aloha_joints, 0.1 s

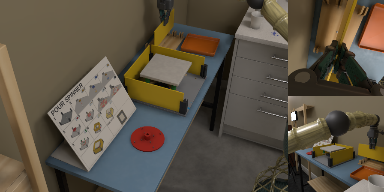R joints 117 37 59 53 -65 -91 -77, 945 -450 154, 1 0 -100, -100 4 -1, 4. Torso joints 461. Base. Camera 331 1327 1173, 30 -71 -64, -92 -38 -1
[2.039, 0.643, 1.026, 0.929, -1.130, -1.597, -1.344, 0.04, 0.461, 0.000, 0.000, 0.000]

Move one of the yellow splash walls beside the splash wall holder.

[2.039, 0.644, 1.025, 0.928, -1.130, -1.596, -1.347, 0.00, 0.461, 0.000, 0.000, 0.000]
